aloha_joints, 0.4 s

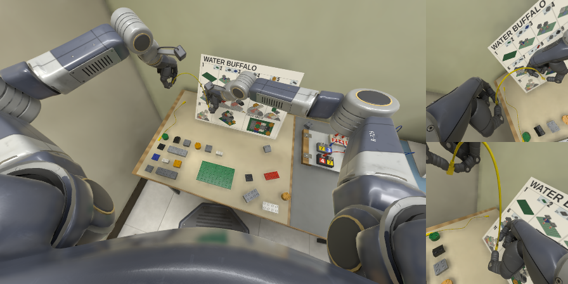R joints 17 81 -99 74 73 -39 49, 567 71 155, -15 34 -93, 93 38 -2, 12, tips 18 28 106, 17 66 107, 7 44 74, -10 40 66, -21 39 60. L joints 48 93 -82 91 74 -74 35, 558 211 276, -11 7 -99, -98 15 12, 0, tips 17 -35 106, 19 -55 108, 7 -45 63, -10 -43 56, -22 -42 50. Torso joints 587. Base. Camera 101 7 669, 49 5 -87, 9 -100 0
[0.839, 1.626, -1.440, 1.590, 1.284, -1.293, 0.613, 0.00, 0.017, -0.035, 0.106, 0.019, -0.055, 0.108, 0.007, -0.045, 0.063, -0.010, -0.043, 0.056, -0.022, -0.042, 0.050, 0.299, 1.407, -1.722, 1.295, 1.271, -0.676, 0.861, 0.13, 0.018, 0.028, 0.106, 0.017, 0.066, 0.107, 0.007, 0.044, 0.074, -0.010, 0.040, 0.066, -0.021, 0.039, 0.060, 0.587, 0.000, 0.000, 0.000]

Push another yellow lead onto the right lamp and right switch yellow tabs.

[0.839, 1.626, -1.440, 1.590, 1.284, -1.293, 0.613, 0.00, 0.019, -0.042, 0.104, 0.020, -0.047, 0.104, 0.007, -0.045, 0.064, -0.010, -0.043, 0.056, -0.021, -0.041, 0.051, 0.302, 1.407, -1.722, 1.300, 1.269, -0.677, 0.864, 0.13, 0.018, 0.028, 0.106, 0.017, 0.066, 0.107, 0.007, 0.044, 0.074, -0.010, 0.040, 0.066, -0.022, 0.039, 0.060, 0.587, 0.000, 0.000, 0.000]
